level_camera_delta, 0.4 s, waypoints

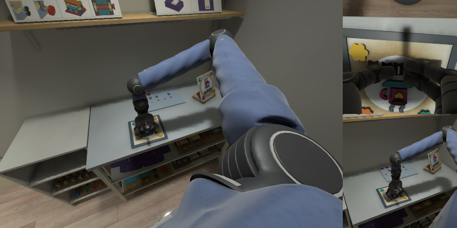R -157 673 519, 1 100 0, -94 1 -33, 15, tips 0 -20 158, 15 17 161, -15 17 161. Camera 1491, 0 69 72, 100 0 0

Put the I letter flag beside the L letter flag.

R500499500500500500506t500496502i500501500m500501500
